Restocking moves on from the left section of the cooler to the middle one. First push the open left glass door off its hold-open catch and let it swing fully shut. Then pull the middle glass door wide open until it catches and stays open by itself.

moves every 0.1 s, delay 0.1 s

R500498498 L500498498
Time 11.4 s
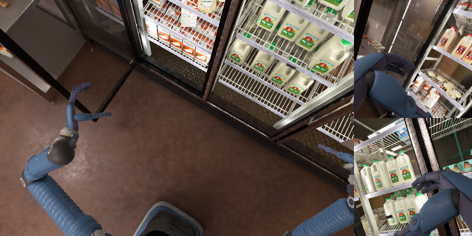C576 R638747297446525580568457559116t515473639i523611642m506611642r489611637e631854189 L424759332575527560559514420116t515527639i523389642m506389642r489389637e329849264

hold
hold
R501499498
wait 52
R503503490499500501500 L492501498499500501500
R506507481497501501500 L482505498498500501500
R509512471496502502500 L471509497497501502500
R512515465495502503500 L462512496496501503500
R513519461493501503500 L454516497495501503500
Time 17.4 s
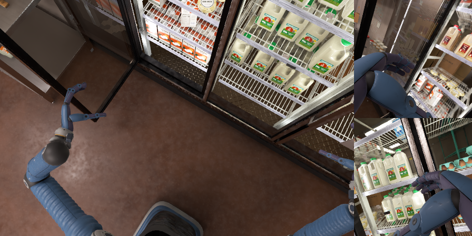C576 R641752289447527580570461560116t515473639i523611642m506611642r489611637e634858180 L414763332575531558558513419116t515527639i523389642m506389642r489389637e331859260

R513519460493501503500 L451517497494501503500e506529482
R513519460493502504500 L449517497494502503500e504524482
R514519460493502504500 L449517497494502504500e503520483
R514519460493501503500 L450518497494501504500e502517484
R514519460493501503500 L450518497494501504500
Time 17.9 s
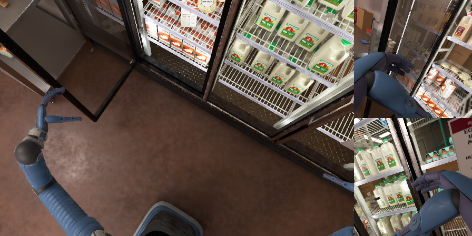C576 R647763268447534578574474561116t515473639i523611642m506611642r489612637e639863161 L388774331575541552554507416116t515527639i523389642m506389642r489388637e334871252

R513519460493502503500 L450517497494501504500
R513519460493502503500 L450517498495501504500
R513519461493501503500 L450516502495501504500
R514519461493501503500 L449514506495501503500
R514519460493502503500e500508468 L450510512496500503500
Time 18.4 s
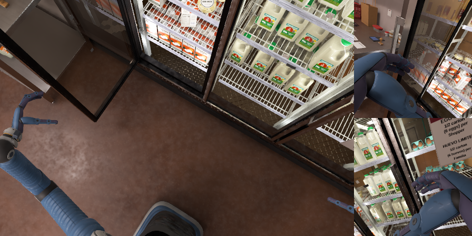C576 R654774248448540575578486561116t515473639i523611642m506611642r489612637e640868142 L361784331573551546552502415116t515527639i523389642m506389642r489388637e333875246

R513519460493502503500 L451508518497500502500
R513519461493501503500 L453504524
R512518464493501503500 L455501529499500501500e490484503
R510514471494501502500 L458499533
R508509479496501502500 L461498535
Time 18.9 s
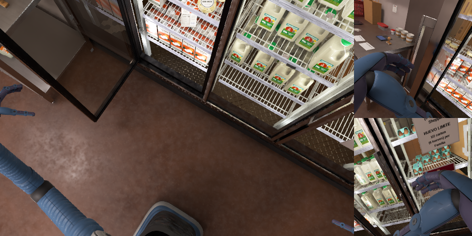C576 R660785228448546572580498560116t515473639i523611642m506611642r489612637e639871127 L335788344572554543551500414116t515527639i523389642m506389642r489388637e329868248

R505505488 L466498538
L473497540
L486497542
L499497542
L513496537e496485508
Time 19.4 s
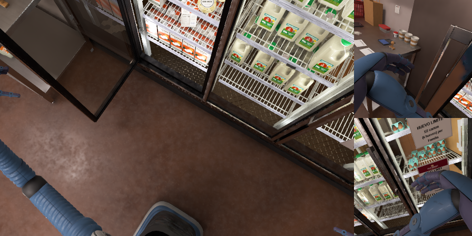C576 R661787224448547571581500559116t515473639i523611642m506611642r489612637e639872124 L321789365572555542551499414116t515527639i523389642m506389642r489388637e326856254

L523496529
L530497517
L531497505
L528497495
L524498489
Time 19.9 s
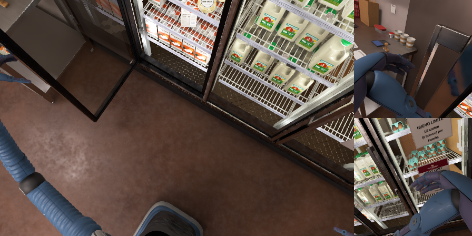C576 R662787224448547571581500559116t515473639i523611642m506611642r489612637e639872124 L334788376572555543551500414116t515527639i523389642m506389642r489388637e326855256

L524498485
L525498482
L532497479i500506502
L539497475i501510503m501507501e503513492
L542497474i501511503m501508502
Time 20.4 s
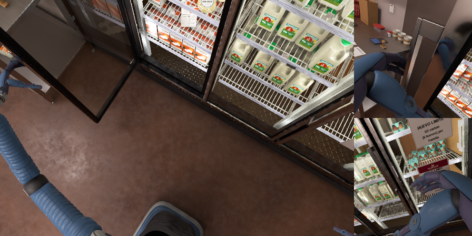C576 R661787224448547571581500559116t515473639i523611642m506611642r489612637e639872124 L347789368571554544553500415116t515527639i522382640m505384641r489388637e328862253

L543498474i501511503
L543498475500504500500i501509502m501506501
R499498499 L542498476500505500500
L542498477500507500500m501501500
L541498478500508500500m500497500
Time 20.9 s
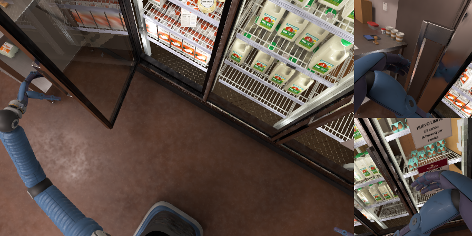C576 R662787224448547571581500559116t515473639i523611642m506611642r489612637e639872124 L369789355573555541549500413116t515527639i524393643m506393643r489388637e331867251

L537498480500507500500i499501501e501502499
L530497483500505500500m499497499
L517497490500503500500i499499500
L506498496i500496499m500499500
hold
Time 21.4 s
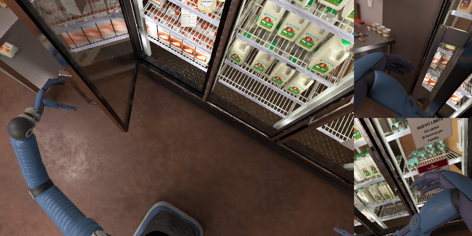C576 R662787224448547571581500559116t515473639i523611642m506611642r489612637e639872124 L384788347576555535541500409116t515527639i523393643m506389642r489388637e331868251

Li500497499
hold
hold
L500497498
R501498497 L500496497
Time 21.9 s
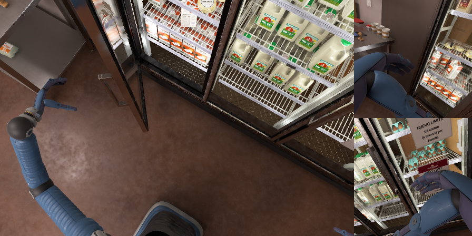C576 R662787224448547571581500559116t515473639i523611642m506611642r489612637e639872124 L384788347576555534541500409116t515527639i523389642m506389642r489388637e331868251

hold
R500498498
hold
hold
hold
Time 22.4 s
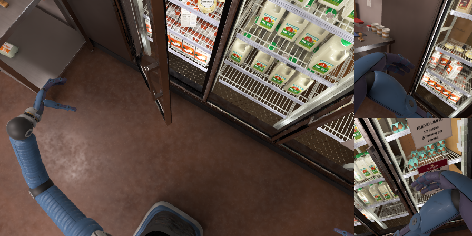C576 R662786224448547571581500559116t515473639i523611642m506611642r489612637e639871124 L384788346576555534541500409116t515527639i523389642m506389642r489388637e331867251

hold
hold
L513498498500501499500t500497501i500503500m500503500r500503500
L528498497501502499500t500494502i500507500m500507500r500507500
L541499496501502500500t500491502i500509500m500510500r500510500
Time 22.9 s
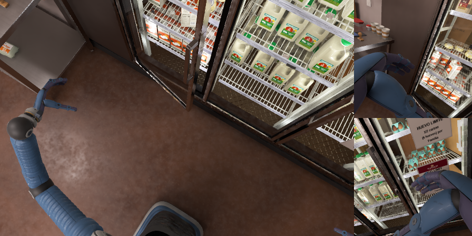C576 R662786224448547571581500559116t515473639i523611642m506611642r489612637e639871124 L388788346577554534540500408116t515525639i523391642m506391642r489390637e331867252

L549499495501502500500t500490501i500510500m500510500r500510500
L554498494501503499500t500491503i500510500m500510500r500510500
L556499495501503499500t500492502i500511500m500510500r500510500
L556499495501503499500t500489500i500511500m500511500r500511500e496485510
L555499495502503499500t500488500i500511500m500511500r500511500
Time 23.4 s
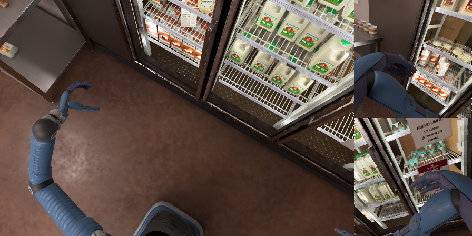C576 R662786224448547571581500559116t515473639i523611642m506611642r489612637e639871124 L415788344579554531536501407088t515510643i523408642m506407642r490407637e331861257

L555499494502504499500t500496499i500510500m500511500r500510500
L555500495501504499500t500497500i500505500m500505500r500505500
L555499495501503499500t500496498i500503500m500503500r500503500
L555499495501503499500t500493499e494462519
L556498495501503499500t500499500
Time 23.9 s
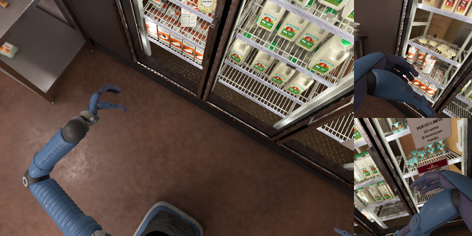C576 R662786224448547571581500559116t515473639i523611642m506611642r489612637e639871124 L445789341581552528530503405067t515501643i523419642m506419642r490418637e329846266

L553498495501503499500t500497501i500505500m500503500
L541498496501502499500t500499500i500501500m500501500
L529499497501502499500t500498501i500501500m500501500e495460509
L523499497t500499500i500498500m500499500e501475510
L521498498501501499500e514501517
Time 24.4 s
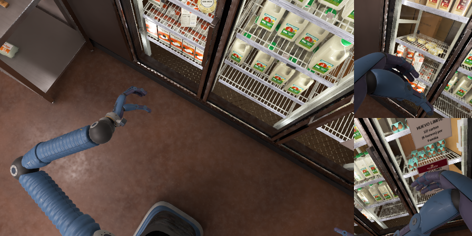C576 R662787224447547571581500559116t515473639i523611642m506611642r489612637e639871124 L466789339582551525527504404062t515498643i523422642m506421642r490419637e327826273

L525499498501501499500e534529528
L533499498501502499500i500499500e546540535
L540498497501503499500
L545499496501503499500
L550498494501503499500
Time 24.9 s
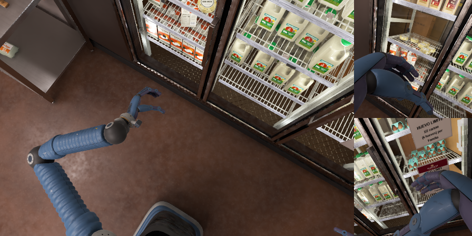C576 R662787224447547571580500559116t515473639i523611642m506611642r489612637e640871124 L485790338584550523523505403063t515498643i523420642m506420642r490419637e349838290

L554498494501503499500
L555499495501503499500
L555500496501503499500e560514525
L555500496502503499500e557510521
L554499496502502499500e557509518
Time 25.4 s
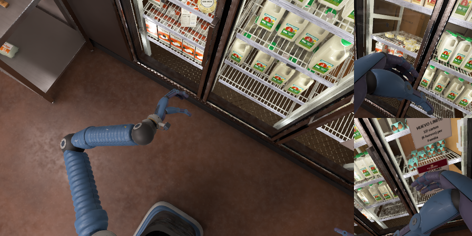C576 R662787224447547571581500559116t515473639i523611642m506611642r489612637e640871124 L514790335586548519518506402063t515498643i523420642m506420642r490419637e381846305

L554499495501503499500e557508515
L554500495501503499500e555507512
L554500496501503499500e553506509
L553499496501503499500e552505507
L553499496501503499500e551503505
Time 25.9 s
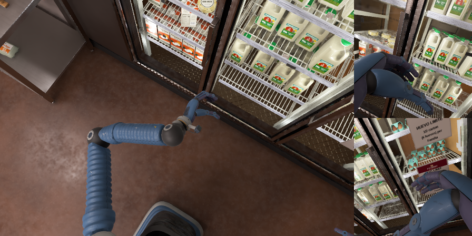C576 R662787223447547571581500559116t515473639i523611642m506611642r489612637e639871124 L544790333587547515513508401063t515498643i523420642m506420642r490419637e411849311

L554500496501503499500e550503503
L554499496501503499500e549501501
L553499496501502499500e548499500
L553499496502502498500e547499498
L554500495502503498500e547499496
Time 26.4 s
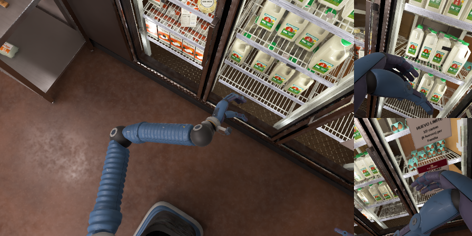C576 R662787223447547571581500559116t515473639i523611642m506611642r489612637e639871124 L574791330588546511507510401063t515498643i523420642m506420642r490419637e436848312

L554500495501503499500e547498495
L553498496501503499500e546496494
L553499496501503499500e545495492
L553499496501503499500e544493491
L554499496501503499500e544492490
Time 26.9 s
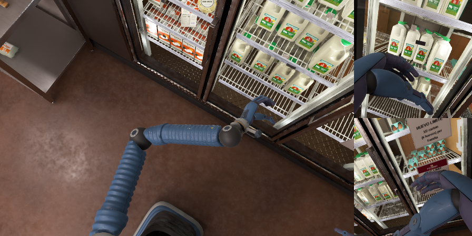C576 R662787223447547571581500559116t515473639i523611642m506611642r489612637e640871124 L604791328589545507501512401063t515498643i523420642m506420642r490419637e460844308

L554499496501502498500e540485492
L553499496501502498500e539482492
L550498497502502499500e539485489
L547499497501502499500e539489486
L538498497501502499500
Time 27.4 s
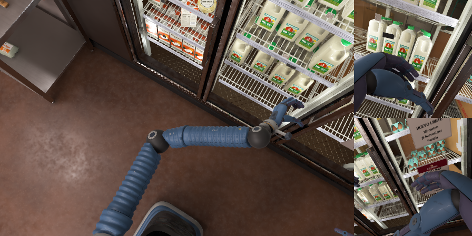C576 R662787223447547571581500559116t515473639i523611642m506611642r489612637e640871124 L633792325590543503497514401063t515498643i523420642m506420642r490419637e480837303

L526498498
L513499500500501499500
L504498500
hold
hold
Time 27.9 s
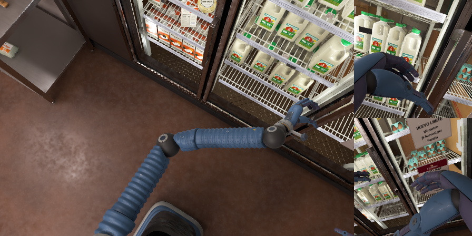C576 R662787223447547571581500559116t515473639i523611642m506611642r489612637e639871124 L643792324591542501495514401063t515498643i523420642m506420642r490419637e486835300

hold
hold
hold
L496498501
hold
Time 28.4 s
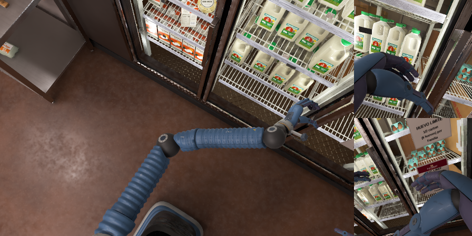C576 R662787223447547571581500559116t515473639i523611642m506611642r489612637e639871124 L643792324591542501495514401063t515498643i523420642m506420642r490419637e486835300

L497498501
hold
hold
hold
hold
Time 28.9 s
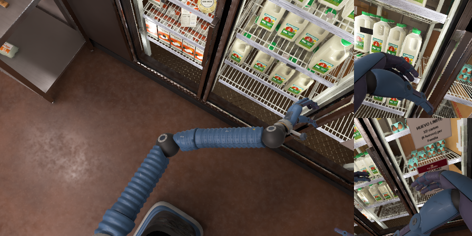C576 R662787223447547571581500559116t515473639i523611642m506611642r489612637e639871124 L643792325591542501495514401063t515498643i523420642m506420642r490419637e486835301

hold
hold
hold
hold
hold
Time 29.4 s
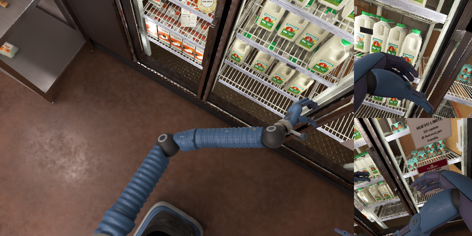C576 R662787223447547571581500559116t515473639i523611642m506611642r489612637e639871124 L643792325591542501495514401063t515498643i523420642m506420642r490419637e486835301

hold
hold
hold
hold
hold
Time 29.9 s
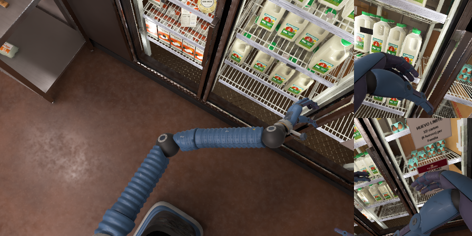C576 R662787223447547571581500559116t515473639i523611642m506611642r489612637e639871124 L643792325591542501495514401063t515498643i523420642m506420642r490419637e486835301

hold
hold
hold
hold
hold
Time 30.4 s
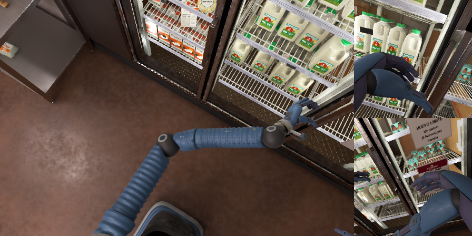C576 R662787223447547571581500559116t515473639i523611642m506611642r489612637e639871124 L643792325591542501495514401063t515498643i523420642m506420642r490419637e486835301

hold
hold
hold
hold
hold
